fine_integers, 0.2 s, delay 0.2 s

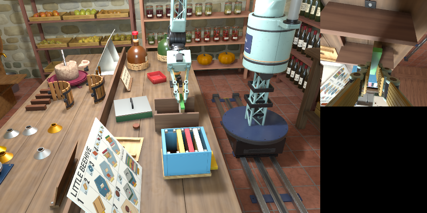R 625 589 133, 0 79 -62, -100 0 0, 16. Base. Camera 717 1647 706, 1 -86 -50, -100 1 -4
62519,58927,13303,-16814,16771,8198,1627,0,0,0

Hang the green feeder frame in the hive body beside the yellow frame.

62510,59021,18451,-16811,16771,8202,884,0,2,1
